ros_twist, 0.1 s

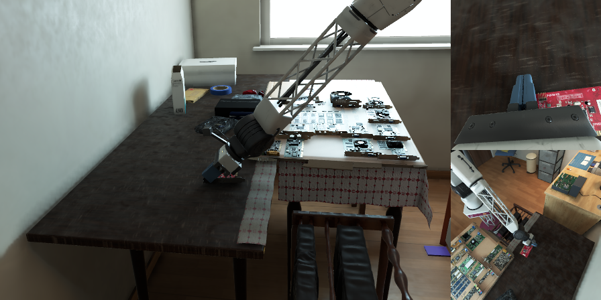R 683 614 26, 45 58 -68, 79 -61 0, 0. Camera -292 1214 595, 76 -52 -39, -58 -82 -4

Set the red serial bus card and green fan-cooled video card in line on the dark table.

twist: {linear: {x: 0.000, y: 0.000, z: 0.040}, angular: {x: 0.00, y: 0.00, z: 0.00}}
gripper: {position: 0.000}
